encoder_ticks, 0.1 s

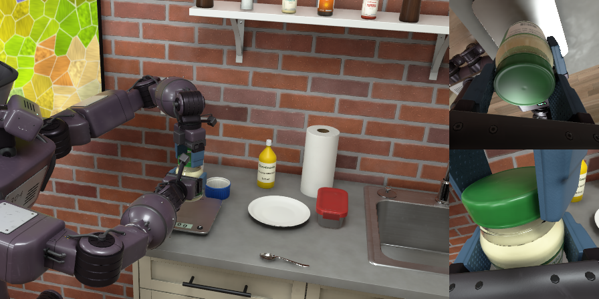R joints 103 26 -77 93 -44 -5 -54, 609 280 141, 10 100 -2, 100 -10 0, 83. L joints 108 85 -63 113 -73 99 107, 608 277 205, 0 1 -100, 79 -62 -1, 69. Torso joints 144. Camera 995 -1098 832, -18 90 -39, 98 21 4
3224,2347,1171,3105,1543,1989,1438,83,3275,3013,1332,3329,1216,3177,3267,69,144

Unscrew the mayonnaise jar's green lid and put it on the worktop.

3219,2345,1171,3106,1540,1989,1437,74,3297,3018,1302,3328,1223,3163,3568,59,145
